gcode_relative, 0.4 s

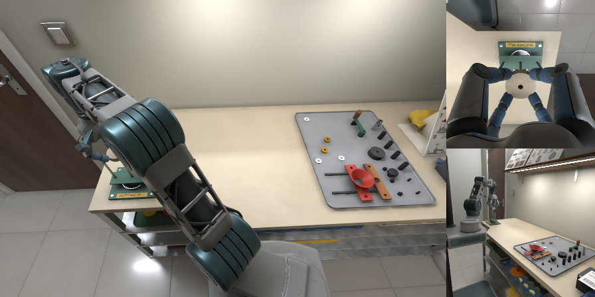R 442 476 204, 0 0 -100, 71 71 0, 50, tips 0 -35 157, 35 0 157, 0 35 157, -35 0 157. Base. Head -3 52. Camera 16 160 731, 62 -3 -78, -5 -100 0

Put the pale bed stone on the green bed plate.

G91 G1 X0.0 Y-0.4 Z-9.1 A0.0 B0.0 C0.0 S35.3
